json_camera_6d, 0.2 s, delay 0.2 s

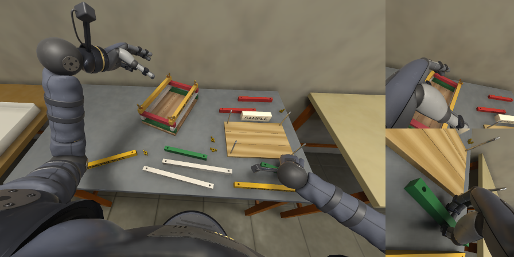R 388 184 614, 40 66 64, 36 -75 55, 13, tips 15 33 124, 24 62 125, 6 62 125, -9 40 59, -21 40 53. L -141 -206 475, 78 18 59, 25 79 -56, 96, tips 15 12 123, 23 -106 124, 6 -106 125, -10 -40 67, -22 -39 60. Base. Camera 625, 0 -59 -81
{"right": {"position": [0.388, 0.184, 0.614], "rotation": [-0.840, -0.011, 0.542, 0.364, -0.751, 0.550], "gripper": 0.013, "thumb": [0.015, 0.033, 0.124], "index": [0.024, 0.062, 0.125], "middle": [0.006, 0.062, 0.125], "ring": [-0.009, 0.040, 0.059], "little": [-0.021, 0.040, 0.053]}, "left": {"position": [-0.141, -0.206, 0.475], "rotation": [0.567, -0.591, -0.574, 0.250, 0.787, -0.564], "gripper": 0.096, "thumb": [0.015, 0.012, 0.123], "index": [0.023, -0.106, 0.124], "middle": [0.006, -0.106, 0.125], "ring": [-0.010, -0.040, 0.067], "little": [-0.022, -0.039, 0.060]}, "base": [0.000, 0.000, 0.000]}

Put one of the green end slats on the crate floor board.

{"right": {"position": [0.391, 0.142, 0.568], "rotation": [-0.862, 0.053, 0.504, 0.282, -0.776, 0.564], "gripper": 0.000, "thumb": [0.016, 0.047, 0.119], "index": [0.023, 0.055, 0.123], "middle": [0.006, 0.055, 0.122], "ring": [-0.010, 0.042, 0.057], "little": [-0.021, 0.041, 0.052]}, "left": {"position": [-0.141, -0.206, 0.475], "rotation": [0.567, -0.591, -0.573, 0.250, 0.787, -0.564], "gripper": 0.096, "thumb": [0.015, 0.012, 0.123], "index": [0.023, -0.106, 0.124], "middle": [0.005, -0.106, 0.125], "ring": [-0.010, -0.041, 0.066], "little": [-0.021, -0.040, 0.061]}, "base": [0.000, 0.000, 0.000]}
